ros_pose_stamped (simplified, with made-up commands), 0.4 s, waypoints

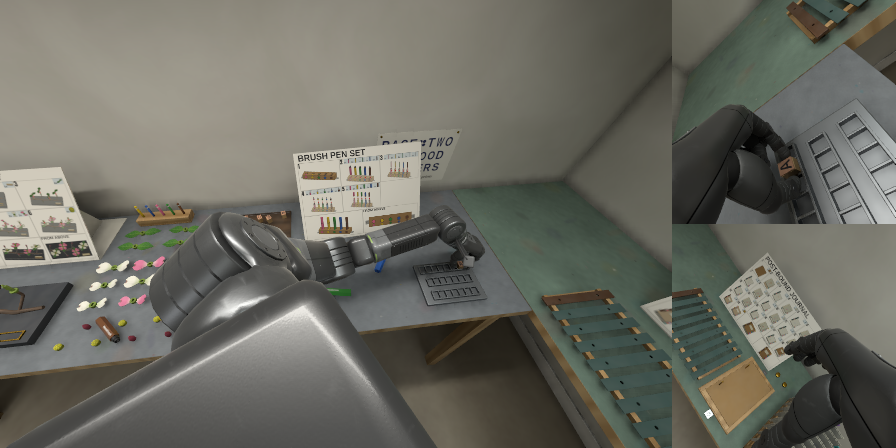R 444 -413 480, 0 0 -100, 100 0 0, 96, tips 15 -12 123, 21 106 124, 4 106 125, -13 107 122, -28 104 102. L 575 183 36, 3 -1 -100, -90 43 -3, 11, tips 15 -28 124, 16 -65 125, 7 -44 67, -10 -41 59, -22 -40 53. Base. Head 57 48. Camera 35 64 671, 36 55 -75, 83 -55 0
right_pose: {position: {x: 0.4440, y: -0.4127, z: 0.4795}, orientation: {x: -0.708, y: -0.707, z: -0.001, w: 0.000}}
right_gripper: {position: 0.0960}
right_thumb: {thumb_x: 0.0149, thumb_y: -0.0120, thumb_z: 0.1231}
right_index: {index_x: 0.0211, index_y: 0.1056, index_z: 0.1242}
right_middle: {middle_x: 0.0039, middle_y: 0.1063, middle_z: 0.1253}
right_ring: {ring_x: -0.0125, ring_y: 0.1067, ring_z: 0.1216}
right_little: {little_x: -0.0282, little_y: 0.1044, little_z: 0.1022}
left_pose: {position: {x: 0.5751, y: 0.1829, z: 0.0356}, orientation: {x: -0.533, y: 0.846, z: -0.014, w: 0.010}}
left_gripper: {position: 0.0113}
left_thumb: {thumb_x: 0.0146, thumb_y: -0.0283, thumb_z: 0.1238}
left_index: {index_x: 0.0157, index_y: -0.0654, index_z: 0.1254}
left_middle: {middle_x: 0.0067, middle_y: -0.0438, middle_z: 0.0671}
left_ring: {ring_x: -0.0102, ring_y: -0.0415, ring_z: 0.0588}
left_little: {little_x: -0.0222, little_y: -0.0401, little_z: 0.0533}
base: {forward: 0.0000, left: 0.0000, turn_left: 0.000}
head: {pan: 0.987, tilt: 0.845}

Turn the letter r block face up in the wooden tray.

left_pose: {position: {x: 0.5650, y: 0.2004, z: 0.1207}, orientation: {x: -0.516, y: 0.856, z: 0.006, w: 0.041}}
left_thumb: {thumb_x: 0.0148, thumb_y: -0.0281, thumb_z: 0.1238}
left_index: {index_x: 0.0147, index_y: -0.0654, index_z: 0.1254}
left_middle: {middle_x: 0.0062, middle_y: -0.0438, middle_z: 0.0720}
left_ring: {ring_x: -0.0101, ring_y: -0.0406, ring_z: 0.0647}
left_little: {little_x: -0.0211, little_y: -0.0392, little_z: 0.0585}
base: {forward: 0.0000, left: -0.0001, turn_left: 0.000}
